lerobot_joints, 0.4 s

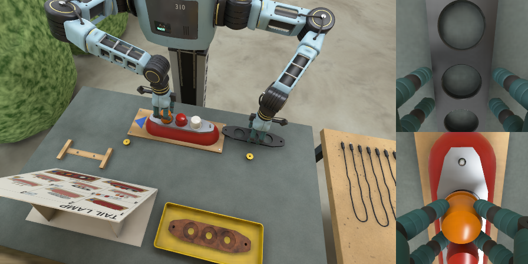R joints 101 10 -107 100 -82 73 86, 389 32 936, 0 0 -100, -100 -1 0, 23, tips 19 -20 130, 19 19 130, -19 18 130, -19 -19 130. L joints 93 94 -116 117 -99 69 26, 348 406 855, 0 -5 -100, 100 2 0, 60, tips 18 38 131, 19 -38 131, -19 -38 131, -19 38 131. Torso joints 711. Base. Camera 834 261 1570, -52 -11 -85, -23 97 1
{"right_j1.pos": 100.6, "right_j2.pos": 10.3, "right_j3.pos": -107.4, "right_j4.pos": 99.8, "right_j5.pos": -82.0, "right_j6.pos": 73.2, "right_j7.pos": 86.0, "right_grip.pos": 21, "right_thumb_x.pos": 19.2, "right_thumb_y.pos": -20.1, "right_thumb_z.pos": 130.3, "right_index_x.pos": 18.6, "right_index_y.pos": 19.3, "right_index_z.pos": 130.3, "right_middle_x.pos": -18.6, "right_middle_y.pos": 17.5, "right_middle_z.pos": 130.0, "right_ring_x.pos": -18.6, "right_ring_y.pos": -18.9, "right_ring_z.pos": 130.2, "left_j1.pos": 93.3, "left_j2.pos": 93.7, "left_j3.pos": -116.3, "left_j4.pos": 117.2, "left_j5.pos": -98.8, "left_j6.pos": 68.6, "left_j7.pos": 25.8, "left_grip.pos": 54, "left_thumb_x.pos": 18.5, "left_thumb_y.pos": 38.4, "left_thumb_z.pos": 131.3, "left_index_x.pos": 18.6, "left_index_y.pos": -38.1, "left_index_z.pos": 131.1, "left_middle_x.pos": -18.6, "left_middle_y.pos": -38.0, "left_middle_z.pos": 130.7, "left_ring_x.pos": -18.6, "left_ring_y.pos": 38.2, "left_ring_z.pos": 130.9, "t1.pos": 710.9, "forward.pos": 0.0, "left.pos": 0.0, "turn_left.pos": 0.0}

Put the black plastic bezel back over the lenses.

{"right_j1.pos": 99.5, "right_j2.pos": 9.7, "right_j3.pos": -108.5, "right_j4.pos": 99.5, "right_j5.pos": -83.3, "right_j6.pos": 72.1, "right_j7.pos": 86.5, "right_grip.pos": 7, "right_thumb_x.pos": 18.7, "right_thumb_y.pos": -12.4, "right_thumb_z.pos": 128.2, "right_index_x.pos": 18.6, "right_index_y.pos": 6.0, "right_index_z.pos": 125.8, "right_middle_x.pos": -18.6, "right_middle_y.pos": 6.9, "right_middle_z.pos": 126.3, "right_ring_x.pos": -18.6, "right_ring_y.pos": -6.3, "right_ring_z.pos": 126.0, "left_j1.pos": 91.2, "left_j2.pos": 92.2, "left_j3.pos": -117.8, "left_j4.pos": 115.7, "left_j5.pos": -99.8, "left_j6.pos": 65.2, "left_j7.pos": 26.3, "left_grip.pos": 67, "left_thumb_x.pos": 18.5, "left_thumb_y.pos": 46.0, "left_thumb_z.pos": 131.2, "left_index_x.pos": 18.6, "left_index_y.pos": -46.0, "left_index_z.pos": 131.0, "left_middle_x.pos": -18.6, "left_middle_y.pos": -45.9, "left_middle_z.pos": 130.6, "left_ring_x.pos": -18.6, "left_ring_y.pos": 46.1, "left_ring_z.pos": 130.8, "t1.pos": 710.9, "forward.pos": 0.0, "left.pos": 0.0, "turn_left.pos": 0.0}
